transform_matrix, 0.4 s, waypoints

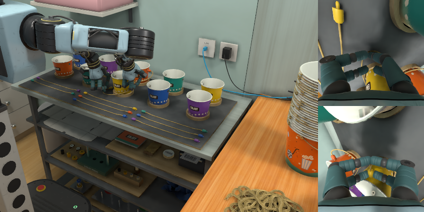R 511 -240 71, 50 10 -86, -87 8 -49, 0, tips 19 -5 107, 19 5 107, -19 11 108, -19 -11 109. L 454 -90 25, 21 -14 -97, 95 27 17, 0, tips 1 -1 132, 19 -13 106, -19 -13 105, -19 12 105. Base. Camera -575 -1010 707, 75 44 -50, 51 -86 1
right matrix: -0.015 -0.866 0.500 0.511 -0.992 0.075 0.100 -0.240 -0.124 -0.494 -0.860 0.071; gripper: 0.000; thumb: 0.019 -0.005 0.107; index: 0.019 0.005 0.107; middle: -0.019 0.011 0.108; ring: -0.019 -0.011 0.109
left matrix: -0.236 0.948 0.213 0.454 0.953 0.268 -0.140 -0.090 -0.189 0.170 -0.967 0.025; gripper: 0.000; thumb: 0.001 -0.001 0.132; index: 0.019 -0.013 0.106; middle: -0.019 -0.013 0.105; ring: -0.019 0.012 0.105
base: 0.000 0.000 0.000

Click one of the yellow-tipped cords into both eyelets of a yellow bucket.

right matrix: -0.012 -0.865 0.502 0.512 -0.994 0.067 0.091 -0.240 -0.112 -0.498 -0.860 0.071; thumb: 0.019 0.001 0.102; index: 0.019 -0.005 0.099; middle: -0.019 -0.003 0.098; ring: -0.019 0.003 0.097
left matrix: 0.028 0.971 0.237 0.441 1.000 -0.029 0.002 -0.063 0.009 0.237 -0.972 0.021; thumb: 0.001 0.000 0.132; index: 0.019 -0.013 0.105; ring: -0.019 0.013 0.105
